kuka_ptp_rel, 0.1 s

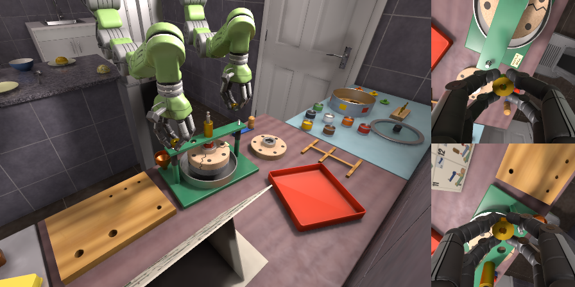R joints 6 21 52 41 65 -153 -149, 604 -249 223, -1 0 -100, -89 -46 1, 9, tips 19 -13 146, 18 12 145, -18 10 145, -18 -10 146. L joints -20 15 57 47 108 162 143, 555 29 232, 0 -1 -100, -96 -28 0, 7, tips 19 11 146, 18 -12 145, -18 -11 146, -18 12 146. Torso joints 819. Base. Camera 1055 -492 590, -61 53 -59, 65 76 1

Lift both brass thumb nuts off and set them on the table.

R: PTP_REL {A1 0.18, A2 1.94, A3 -2.57, A4 -1.87, A5 -4.09, A6 5.43, A7 -0.43}
R: GRIP(0.0)
R: SET_thumb({thumb_x 0.0, thumb_y 1.0, thumb_z -0.1})
R: SET_index({index_x 0.0, index_y -1.0, index_z 0.0})
R: SET_middle({middle_x 0.0, middle_y -1.1, middle_z 0.0})
R: SET_ring({ring_x 0.0, ring_y 1.0, ring_z -0.5})
L: PTP_REL {A1 -0.30, A2 -4.31, A3 1.77, A4 1.39, A5 3.21, A6 -3.58, A7 0.56}
L: GRIP(0.0)
SET_torso({t1 -1.0})
